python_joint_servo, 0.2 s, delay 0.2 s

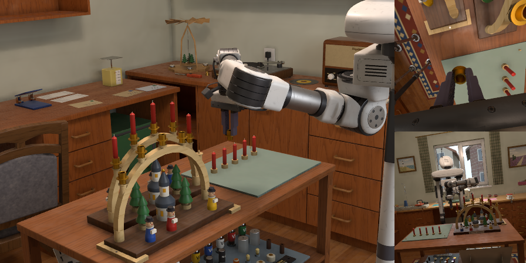R joints -61 107 80 120 70 90 40, 643 -13 212, -1 0 -100, 98 -18 0, 20. Torso joints 635. Base. Camera -143 1484 706, 50 -82 -28, -86 -51 -3
arm.servo_j([-1.067, 1.865, 1.401, 2.093, 1.225, 1.565, 0.704])
arm.gripper.move(0.020)
torso.move(0.635)
base.move(0.000, 0.000, 0.000)

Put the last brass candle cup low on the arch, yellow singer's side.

arm.servo_j([-1.217, 1.849, 1.364, 1.966, 1.231, 1.652, 0.962])
arm.gripper.move(0.000)
